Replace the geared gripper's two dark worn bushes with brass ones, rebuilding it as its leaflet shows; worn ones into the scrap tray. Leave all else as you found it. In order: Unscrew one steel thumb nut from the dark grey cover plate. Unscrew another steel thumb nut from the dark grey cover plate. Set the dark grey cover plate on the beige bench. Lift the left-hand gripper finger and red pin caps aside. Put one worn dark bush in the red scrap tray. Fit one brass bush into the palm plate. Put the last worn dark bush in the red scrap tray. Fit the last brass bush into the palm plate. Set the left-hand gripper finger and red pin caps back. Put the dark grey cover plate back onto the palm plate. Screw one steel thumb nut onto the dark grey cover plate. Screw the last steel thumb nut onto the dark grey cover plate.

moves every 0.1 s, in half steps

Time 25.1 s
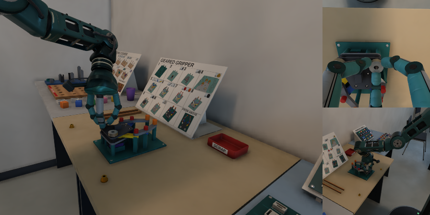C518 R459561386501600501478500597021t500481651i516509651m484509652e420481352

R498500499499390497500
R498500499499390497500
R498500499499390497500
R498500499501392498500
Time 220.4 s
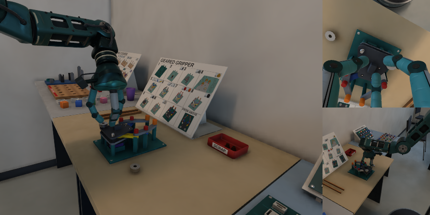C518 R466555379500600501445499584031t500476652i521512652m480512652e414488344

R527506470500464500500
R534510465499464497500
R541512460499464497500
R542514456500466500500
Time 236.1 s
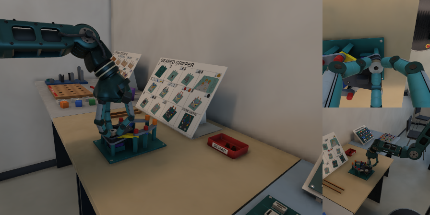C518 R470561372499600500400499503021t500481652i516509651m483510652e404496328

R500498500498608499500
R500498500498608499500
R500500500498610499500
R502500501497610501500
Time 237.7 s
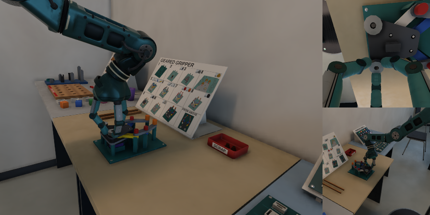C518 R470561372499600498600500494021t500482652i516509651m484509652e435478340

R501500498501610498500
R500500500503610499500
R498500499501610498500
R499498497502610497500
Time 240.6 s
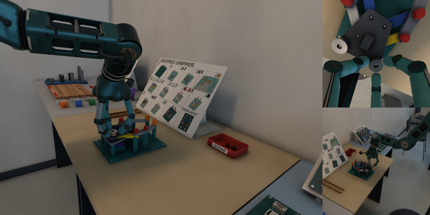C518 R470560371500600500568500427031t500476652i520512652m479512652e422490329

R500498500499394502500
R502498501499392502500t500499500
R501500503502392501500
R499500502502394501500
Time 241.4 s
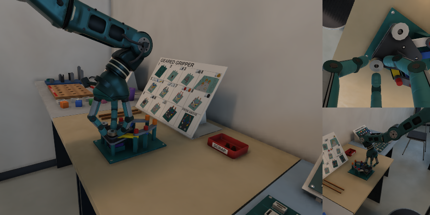C518 R470559372499600500573500568032t500475652i521512652m479512653e436474347

R499500502500392500500
R500500500500394500500
R500500500500394500500
R500500500501392498500
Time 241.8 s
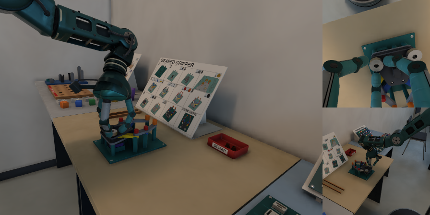C518 R470559372498600500504500600032t500475652i521512652m479512653e427480348

R497500501501392498500
R498502499500394500500
R498502499500394500500
R498500499501392498500
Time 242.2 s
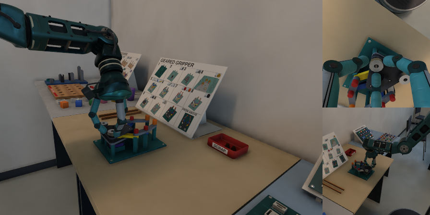C518 R470560372498600499432499574032t500475652i521512652m479512653e415490340

R498500499503392499500
R498500499503394499500
R500500500503394499500
R500502500503394499500
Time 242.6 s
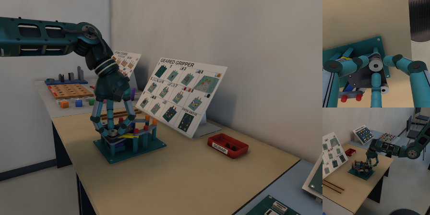C518 R470559372499600499400499504032t500475652i521512652m479512653e405496330

R501502498502398501500
R501502498503420499500
R500504500503448499500
R500506500501474498500
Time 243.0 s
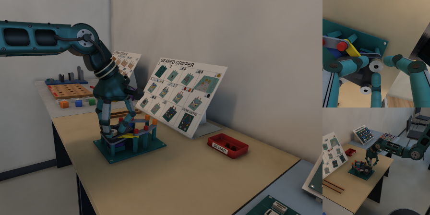C518 R470560372499600500411499455032t500475652i521512652m479512653e402497324

hold
hold
hold
R498500499t500503500i497498500m504498500
R498500499499502502500t500504500i496498500
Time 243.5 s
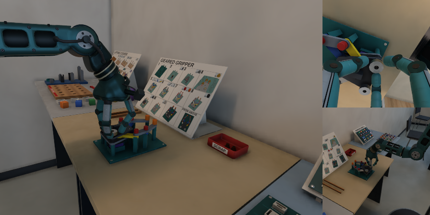C518 R470560372500600500411500454030t500476652i520512652m480512653e402497324

R497500501499504502500t500504500i496498500m505497500
R499500502500504500500t500504500i496498500m505497500
R500500500500504500500t500501500i499500500m502499499
R500500500500512500500t500505498i492495496m508495496
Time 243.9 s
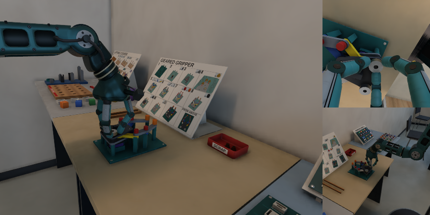C518 R470560372499600499410499456024t500479653i517510653m483510653e402497324

R500502500500544500500t500511494i485491491m515491491
R500500500500578500500t500513494i484491491m516491491
R500500500498598499500t500513494i484491491m517490490
R500500500497606501500t500514493i483490490m518489489
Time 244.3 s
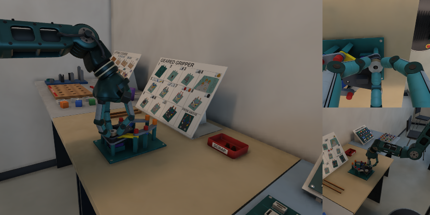C518 R470561372499600500400499493021t500480652i516509652m484509652e404496328

R500500500498608499500
R500498500498610499500t500514494
R500498500498610499500t500513494
R501500498499610502500
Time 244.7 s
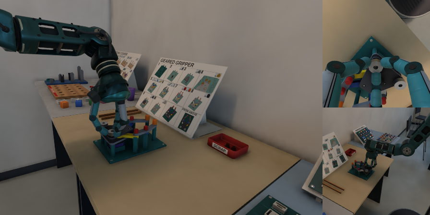C518 R470561372499600500432500573021t500480652i516509651m484509652e412491338

R501498498499608502500
R501498498497608501500
R500498500497608501500
R501498498499610502500
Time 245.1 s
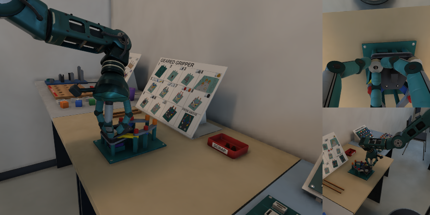C518 R470561372499600500504500600021t500480651i516509651m484509652e425482347

R499498497499610502500
R499498497497608501500
R499498497498608499500
R499498497500608500500
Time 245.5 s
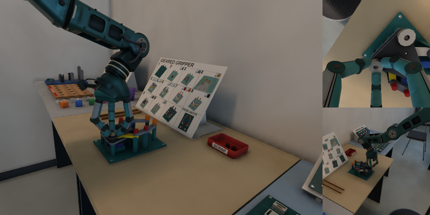C518 R470561372500600499574501567021t500480651i516509651m484509652e436473349

R499498497500610500500
R499500497500610500500
R498500499500610500500
R498500499501608498500
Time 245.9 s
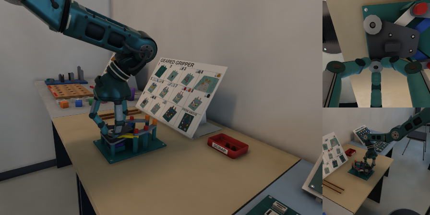C518 R470561372499600499600501493021t500480651i516509652m484509652e435478340

R498500499501608498500
R498500499501610498500
R498500499501610498500
R498500499499610497500
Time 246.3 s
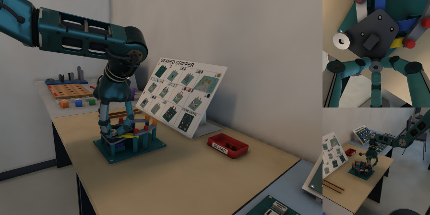C518 R470561372498600499566500425021t500480652i516509651m484509652e425488330

R498500499499610497500
R498500499499610497500
R498500499499610497500
R497498501501610496500
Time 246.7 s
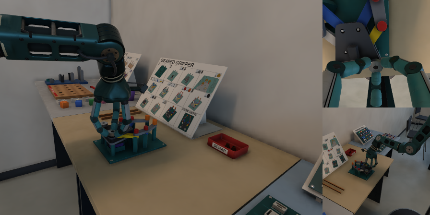C518 R470561371497600499492498400021t500480652i516509651m484509652e412495325

R497498501499604494500
R500498500498600496500
R500498500501576496500
R502498501501538496500
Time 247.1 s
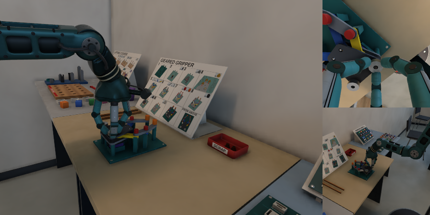C518 R470561371498600500431498428021t500480652i516509651m484509652e404497323

hold
hold
hold
Rt500514494i484489491m517489490
Ri484489491m517489490
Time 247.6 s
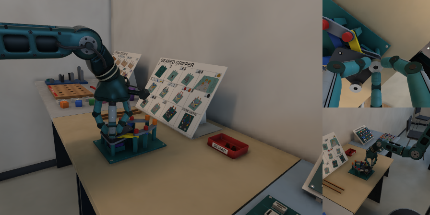C518 R470561372498600500427499431021t500480651i516509651m484509652e403497323

Ri484489491m517489490
R500498500i484489491m517489490
Ri484489491m517489490
R500498500i484489490m517489490
Ri484489490m517489490
Rt500510495i487491493m513492493
R500498500t500504499i496497498m505497498
R500496500500498500500t500499500i501500500m499500500
R500494500t500499500i501501500
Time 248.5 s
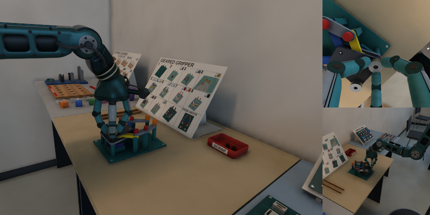C518 R470560372499600500428499431023t500479652i517510652m483510653e403497323

R500492500500490500500t500498500i501501500m499501500
R500494500500458500500t500498500i501501500m499501500
R500498500502424501500t500499500
R501500498502404501500t500499500i502501500m497502500
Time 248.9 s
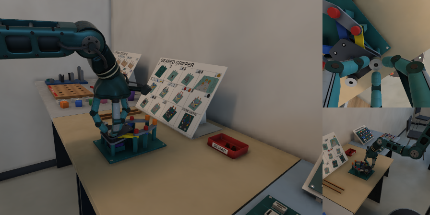C518 R470559372499600499443499418027t500477652i518511652m482510653e405497323

R501500498502396501500i502501500
R503500499502392501500t500499500i502501500
R502500501502392501500
R502500501502392501500
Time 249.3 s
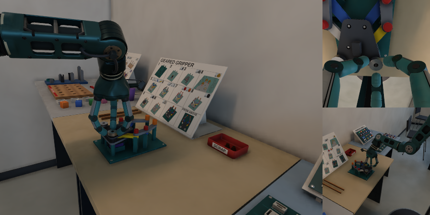C518 R470559372499600499525500403031t500476652i520512652m479512653e416493326

R500500500502392501500
R500500500502392501500
R500500500499394502500
R502498501499394502500
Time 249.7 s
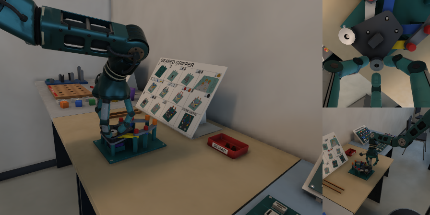C518 R470560372499600500586500449031t500476652i521512652m479512653e429485333

R502498501500392500500
R500498500502392501500
R500500500499394502500
R499500502500394500500
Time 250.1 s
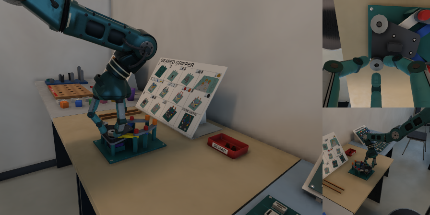C518 R470559371499600500599501516031t500476652i521512652m479512653e437476343

R499498502500392500500
R499498502500392500500
R499500502500392500500
R499502502500392500500
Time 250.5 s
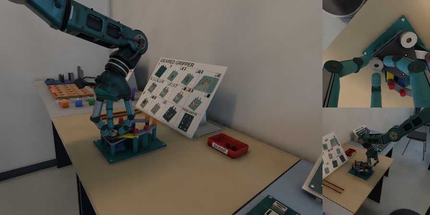C518 R470559372499600500551501586031t500476652i521512652m479512653e432476349

R500500500500394500500
R500500500502394501500
R498500499502392501500
R498500499501392498500
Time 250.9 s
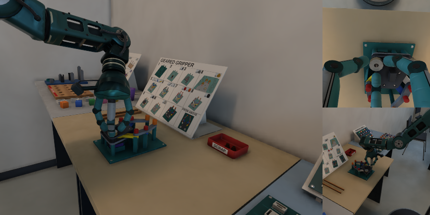C518 R470559372498600500475500597031t500476652i521512652m479512653e421485345

R498502499501392498500
R498502499503394499500
R498500499503394499500
R498500499503394499500
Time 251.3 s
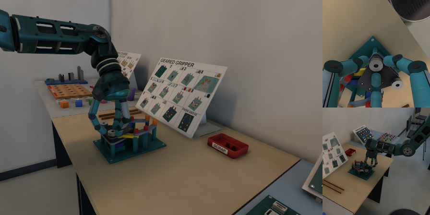C518 R470559372498600500414499551031t500476652i521512652m479512653e409493335

R500500500503392499500
R500500500503394499500
R500502500503398499500
R501504498501420498500
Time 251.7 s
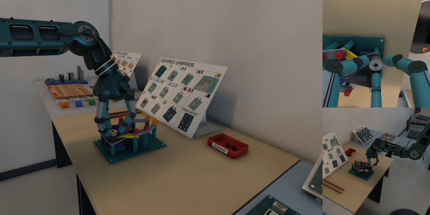C518 R470559372498600499403498477031t500476652i521512652m479512653e403497326

R501506498501448498500
R500504500502474501500
hold
hold
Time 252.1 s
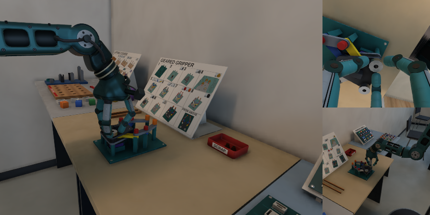C518 R470560372499600500411499454031t500476652i521512652m479512653e402497324

hold
hold
R498502499
hold
R498502499
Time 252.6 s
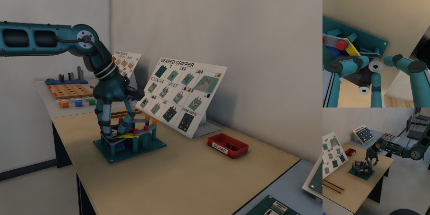C518 R470560371499600500411499454031t500476652i521512652m479512653e402497324

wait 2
Rm501499500
R499500502498502499500t500504500i496498500m505497500
R499500502498504499500
R500500500500504500500t500504500i496498500m505497500
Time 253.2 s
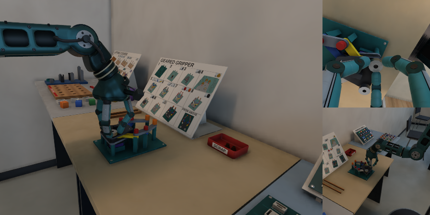C518 R470560372499600499411499455025t500479653i518510652m483510653e402497324

R500500500500504500500t500499500i496498500m505497500
R500500500500512500500t500502499i497498499m504498498
R500500500500544500500t500509496i491495495m511494494
R500502500500578500500t500515494i484491491m517490490
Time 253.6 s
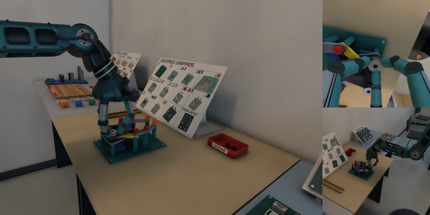C518 R469560372499600500403499476022t500479652i516509652m485509653e402497325

R502500501498598499500t500516493i483490490m518489489
R500500500498606499500i483490490
R500500500498608499500m518489489
R501500498498608499500
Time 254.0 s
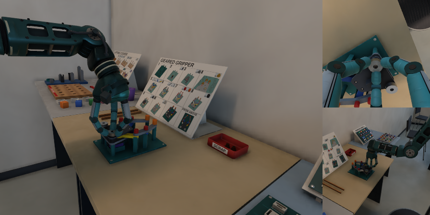C518 R470561372499600500413499550020t500480652i516509651m485509652e407494333

R501500498497610501500m518489489
R501500498499610502500
R501500498499608502500
R499498497497608501500
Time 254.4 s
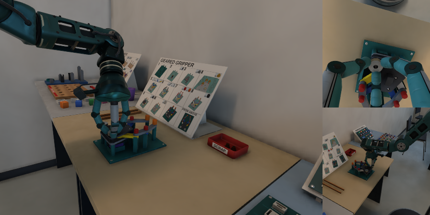C518 R470561372499600500475500597020t500480652i516509651m485509652e418487343

R498498499497610501500
R499500497499610502500
R499498497500608500500
R497498498500608500500
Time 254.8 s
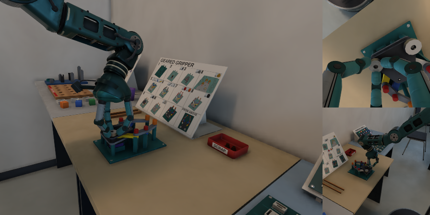C518 R470561372500600500552500586020t500480652i516509651m485509652e431477349

R497500498499608502500
R498500499499610502500
R498498499500610500500
R498500499501608498500
